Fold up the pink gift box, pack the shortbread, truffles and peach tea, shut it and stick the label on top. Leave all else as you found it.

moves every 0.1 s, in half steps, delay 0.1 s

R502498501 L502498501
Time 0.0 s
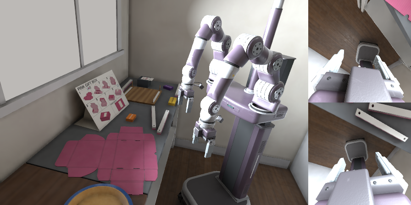C526 R555638515500600500464500593094e579518534 L565648432499600500464500593094e595530447

B503501499
B513503496
B525505492
R494502498 B538508487
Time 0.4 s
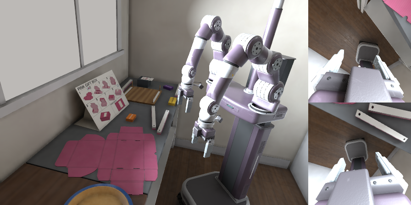C526 R553637515499600499464500593094e577518533 L562648432499600500465500594094e593530446

B548510484
B556511481
B559512480
B561513480
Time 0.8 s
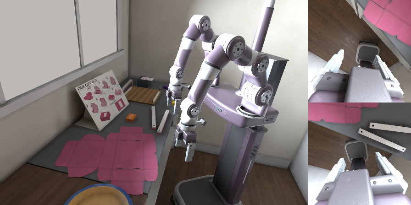C526 R534638507500600500469500595094e562518526 L539649424499600500470500595094e574530438

B561513480
B556511481
B550510483
B540508487
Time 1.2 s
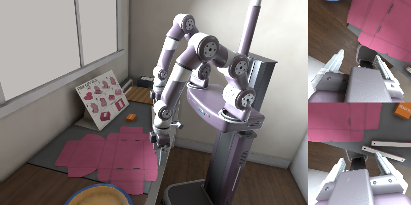C526 R511638500500600500474500597094e540518517 L512649416500600500475500597094e547530429

B529506490
B517503494
hold
hold
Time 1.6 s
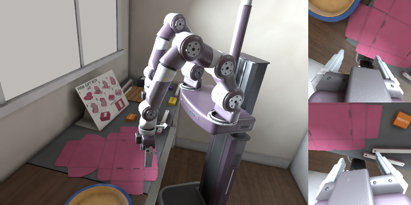C526 R502638497500600500477500597094e529518513 L500649414500600500478500597094e533530425

hold
hold
hold
hold
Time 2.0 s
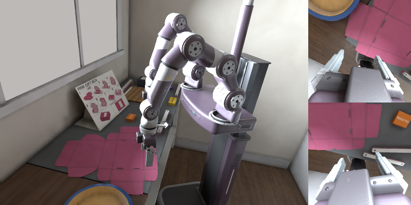C526 R503638498500600500477500597094e529518513 L501648414499600500478500597094e533530425

hold
hold
R467520492498504499500 L468512512502504501500
R428542481496508499500 L431526520502508501500
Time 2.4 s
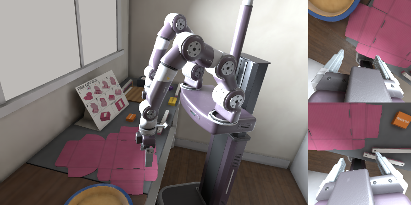C526 R502638498500600500477500597094e529518513 L500649414499600500478500597094e533530424

R401558474496510499500 L406538526504510499500
R395560474496510501500 L400540531504512501500
R393560473495510502500 L400540533506512502500
R397560472495510502500 L401538533505512504500
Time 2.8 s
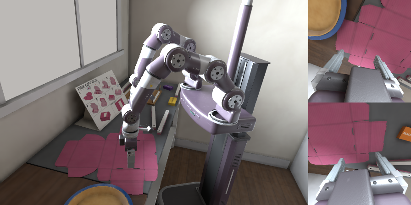C526 R481650492501600497484503599094e514530509 L480657420500600503485497599094e522541427

R397560472495512502500 L402540531505512504500
R399562473496512501500 L405542528504510501500
R413568476496508501500 L424552524504508501500
R435574481497506503500 L449562518503506503500
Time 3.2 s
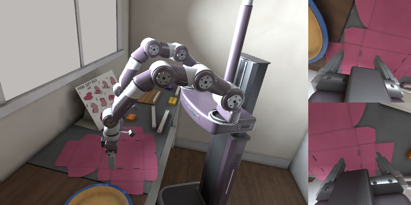C526 R460663486502600494492506599094e500549507 L461665426501600506493494600094e512559430

R463568489 L473558510
R487554495 L490546505
R497536497 L499532502
R501522498 L501520503
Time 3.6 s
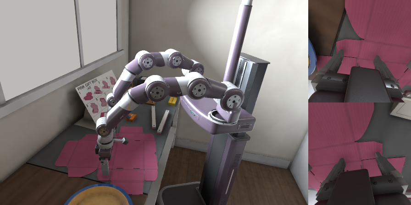C526 R453677484501600493494507600094e494565505 L455677428500600507495493600094e508574431

R500514500 L502512501
R502510501 L502510501
R502506501 L502506501
hold
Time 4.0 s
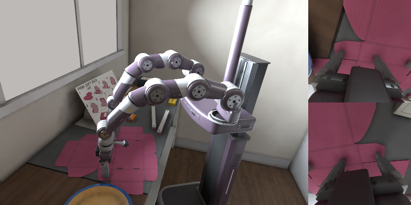C526 R452680484500600493494507600094e493569505 L455680428499600507495493600094e508577431

hold
R500502500498498499500 L506504502500498500500
R497502501498494499500 L512504502500494500500
R495504502498488499500 L521504505503488499500
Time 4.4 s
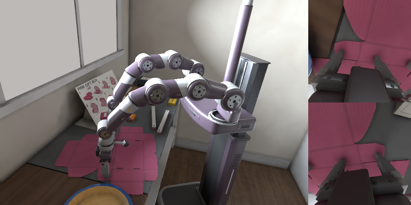C526 R452680484500600494493506600094e493569505 L455680428499600506494494600094e508577431

R493504502498482499500 L529504508503482499500
R491504501498480499500 L531504509503480499500
R491504501497480501500 L531504509503482499500
R493504502497484501500 L527504507503484499500
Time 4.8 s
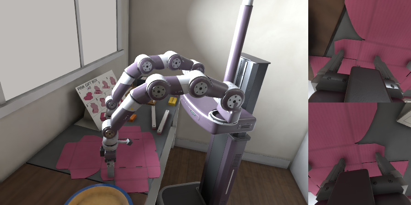C526 R451680484501600494481506598094e493570505 L460680429498600506483494598094e509573432

R496504501497488501500 L523504506501488498500
R497502501496492499500 L515504505
L509502503503496499500
R499490504 L508490501
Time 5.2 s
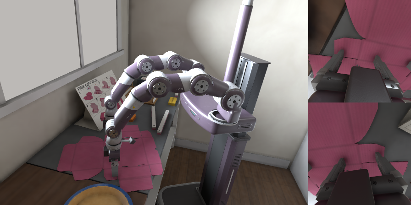C526 R450680485502600494475506597094e492571505 L463680430498600505476494597094e509570432

R499480510 L509480493
R494480528 L510478472
R492490546 L516488455
R491502543 L513502458
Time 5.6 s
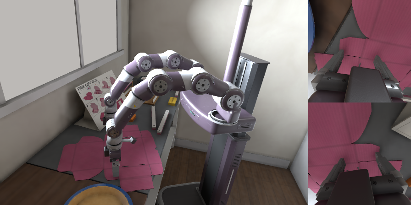C526 R449677489502600493474507596094e492568508 L465677426498600507476493597094e510567430

R494514530 L510514472
R497518516 L505520485
R501516504 L501516496
R504510501 L502508501
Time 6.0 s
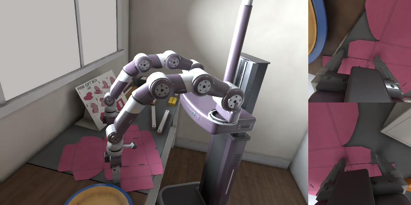C526 R447680494502600493474508596094e490570512 L466680421498600507476493597094e511569426

hold
hold
R508504490500504500500 L493502508500506500500
R510502482498508499500 L486502514500508500500
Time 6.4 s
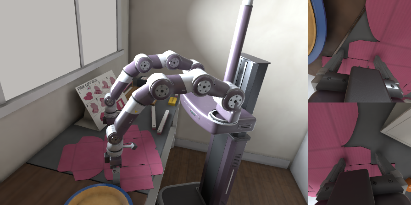C526 R447680494501600494474506596094e490571512 L466681421498600506476494597094e511570426

R512502479 L485502518502508501500
R509500480 L490498516
R507496486 L495494513
R506490489498500499500 L499490508
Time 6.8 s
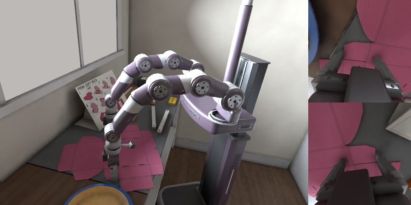C526 R448680491501600494478506597094e491571509 L463681423499600506480494598094e510571428

R506478489498500499500 L500480511
R507470487 L502470513
R506464483 L500462519
R507462479 L498462523
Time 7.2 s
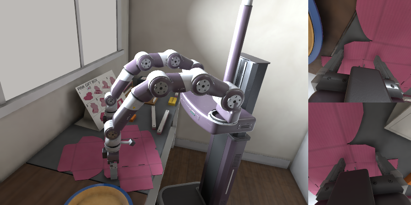C526 R449676490501600495478505597094e492567509 L463676424499600505480495598094e510568428

R507462475 L496464528
R506468477 L497468527
R501476496 L501476504
R497488520 L507488479
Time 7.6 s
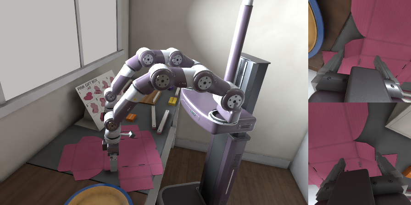C526 R449668487501600495478506597094e494562507 L463668427498600505480495598094e511562431

R494514534 L510516465
R496540535 L509542467
R500554519 L506554483
R501550503 L501550498
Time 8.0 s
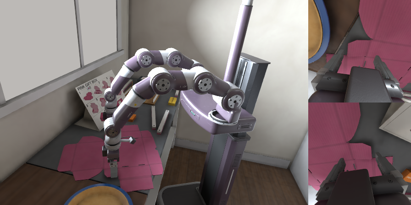C526 R448673493502600493478507597094e492564511 L464674421498600507480493598094e511564427

R504532489 L500532513
R507508481 L499508521
R507484479 L496484522
R507470481 L497468520
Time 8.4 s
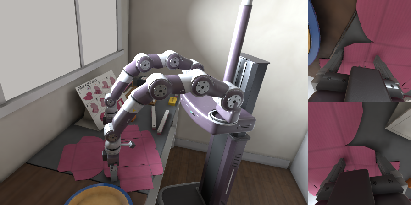C526 R449679490502600493478507597094e491570510 L463679424498600507480493598094e510570428

R506460477 L496458522
R508456471498500499490 L496458528502500501490
R510460465 L494460536
R510466459494500498480 L494466542504500499486
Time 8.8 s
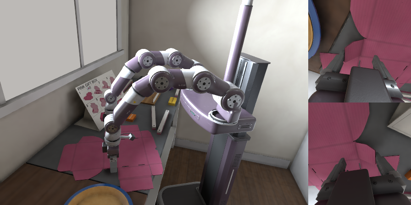C526 R450670486501600493478507597084e493564507 L462671428498600506480493598084e511564430

R512480453492500497500 L492478546508500501500
R513496452490500499490 L492496548510500501489
R511520462490500499500 L494520542510500501500
R510538472490500499500 L496538530510500501500
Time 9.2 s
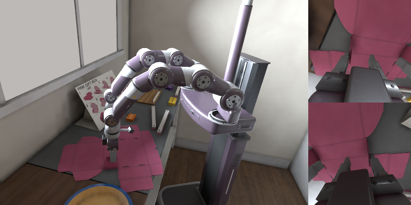C526 R452668476502599488478512597060e495562504 L460668438497599511480488597060e511561435

R507544481492500497500 L499546521508500503500
R504540489494500498500 L500542513506500502500
R504532495 L502532507504500501500
R503522497 L501520503
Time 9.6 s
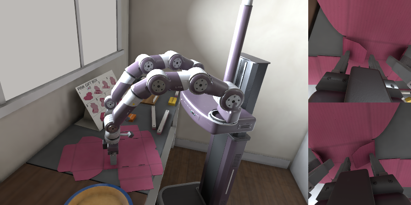C526 R453677472504599484479517596059e494569502 L460677442497599516480483597059e509569436

R504512501498498499500 L503510503502498501500
R501504503498496499500 L505506504502496501500
R501504503498494499500 L509506505500494500500
R501504504500494500500 L510506508501494498500
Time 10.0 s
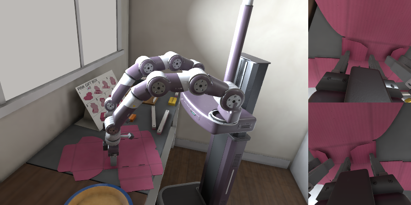C526 R453678472504599483477517596059e494572502 L460679442495599517479483596059e509571436

hold
L505506504503498499500
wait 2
R500466500502502501500 L503468499499500497500
R501432504508504503522 L504432489492500497522
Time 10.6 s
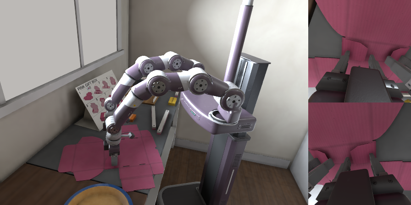C526 R453678473504599484475517595059e494572502 L460679442495599516477483596060e509570436

R506420532511502504500 L516420465488500498500
R522438565514500503529 L548438449486500497514
R551468577510500501500 L582468455
R582494573 L607494474496500499500
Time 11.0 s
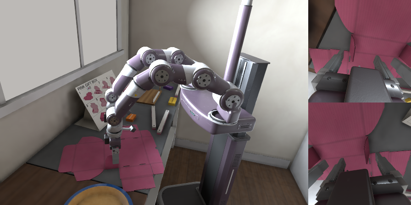C526 R454666479502600491476509597094e497558504 L464666436497600509477491597094e513557435

R603510570502500501500 L622510486
R608514566 L627514494
R611516564 L628516496
R610518562 L624518497
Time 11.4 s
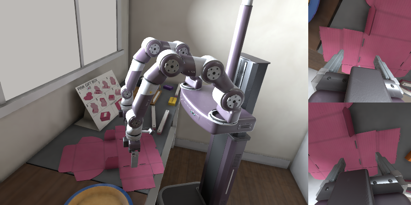C526 R473667494501600492476508597094e502548510 L488667432497600507477492597094e520547432

R602528548 L611530503
R586540532503500499500 L593540512499500497500
R557546518 L560546510
R527544507 L528544506
